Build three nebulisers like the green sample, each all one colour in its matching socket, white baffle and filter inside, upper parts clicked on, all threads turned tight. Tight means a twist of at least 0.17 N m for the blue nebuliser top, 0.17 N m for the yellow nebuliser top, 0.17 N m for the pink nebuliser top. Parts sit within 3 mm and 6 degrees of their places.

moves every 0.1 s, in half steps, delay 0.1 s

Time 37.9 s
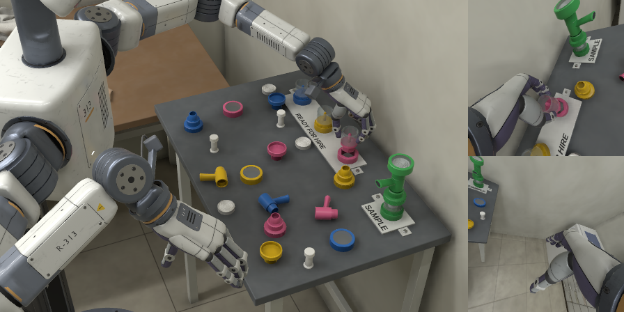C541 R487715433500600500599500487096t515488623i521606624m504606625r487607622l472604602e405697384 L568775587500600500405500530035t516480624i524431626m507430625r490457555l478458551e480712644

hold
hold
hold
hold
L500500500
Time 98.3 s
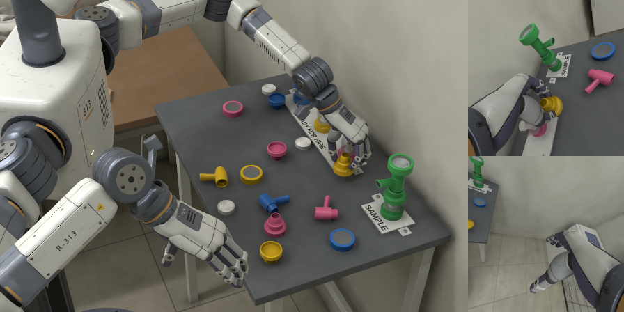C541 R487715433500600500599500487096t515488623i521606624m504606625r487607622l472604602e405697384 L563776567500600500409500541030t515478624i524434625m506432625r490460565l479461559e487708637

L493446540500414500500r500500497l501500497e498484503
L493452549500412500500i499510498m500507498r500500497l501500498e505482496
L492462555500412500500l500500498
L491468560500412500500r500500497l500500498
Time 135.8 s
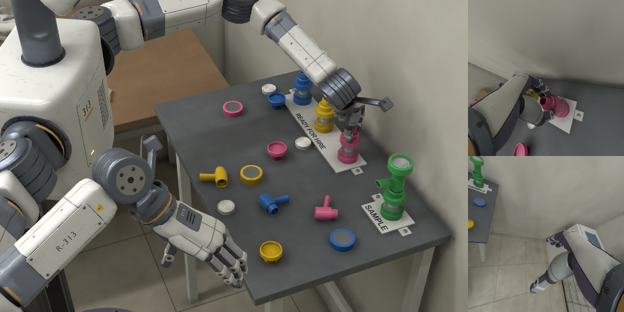C541 R487715433500600500599500487096t515488623i521606624m504606625r487607622l472604602e405697385 L568773587500600500454500411028t516475624i524432625m506432625r490460563l479461557e500696618

L500500500498606499500t500479494r500500497l501499498
L500500500497606501500l501499498
L500500500500604500500r500499497l500499498e451498562
L500500500500602500500
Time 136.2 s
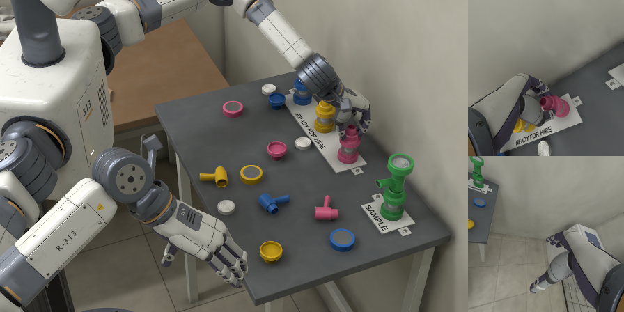C541 R487715433500600500599500487096t515488623i521606624m504606625r487607622l472604602e405697385 L568773587499600500404499473027t516475624i524432625m505433625r490460559l479459554e488694636

L500500500498588499500l500500498e471488530
L502500501497572501500
L501500503497562501500r499499499l500499499
L502500501500560500500
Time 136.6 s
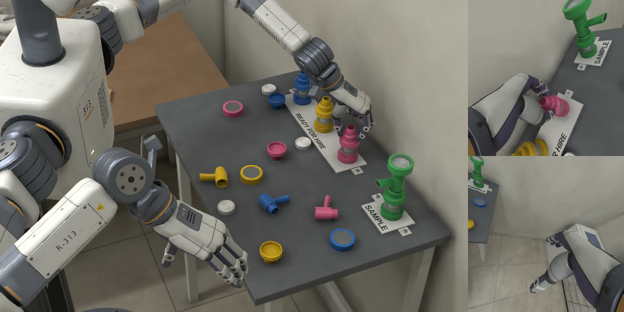C541 R487715433500600500599500487096t515488623i521606624m504606625r487607622l472604602e404697384 L568773587500600500403500525027t516475624i524432625m505433625r491459557l479459552e484693640

L502500501500562500500
Re498500499 L500500500500564500500t499479494r500498499e496554507
Re498500499 L500500500500566500500e499570502
L500500500500576500500e504582489
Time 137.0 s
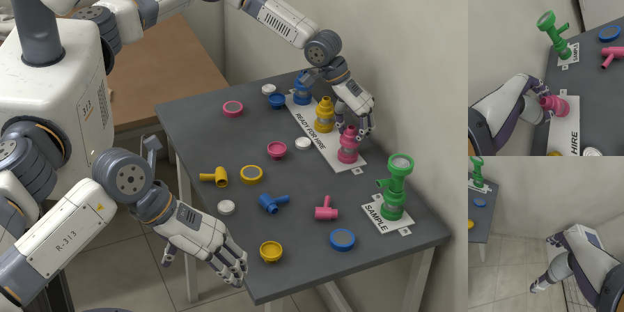C541 R487715433500600500599500487096t515488623i521606624m504606625r487607622l472604602e404697384 L568773587500600500425500566027t516475624i524432625m505433625r490457556l478458551e483702641

L500500500500586500500
L499500502500596500500
L500500500500602500500
L500500500498578499500
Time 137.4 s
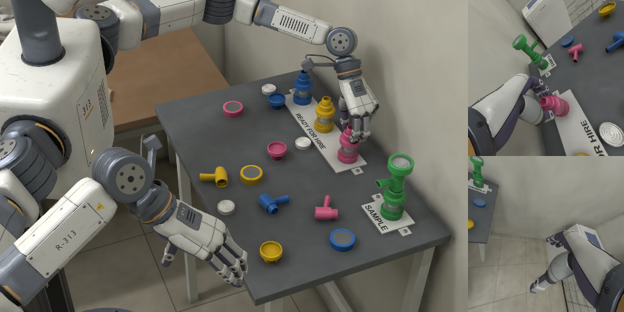C541 R487715433500600500599500487096t515488623i521606624m504606625r487607622l472604602e404697385 L568773587500600500474500597027t515475624i524432625m505433625r490457556l478458551e490713632

L500500500500540500500
hold
hold
L500498500500500500500
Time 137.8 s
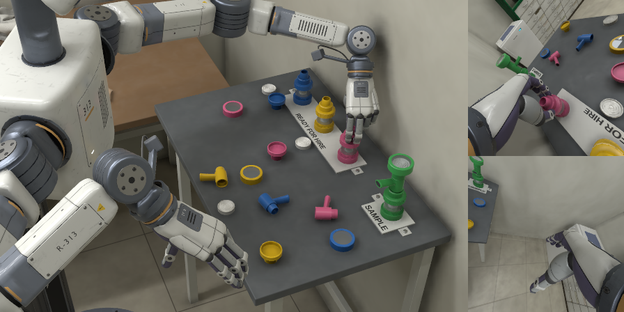C541 R487715433500600500599500487096t515488623i521606624m504606625r487607622l472604602e404697385 L568773587500600500500500600027t515475624i524432625m505433626r490457556l478458551e494713627

hold
Lt500487497i499506499m501507498
Lt500497500i500501500m500502500
Lt500501500i500498500m500499500
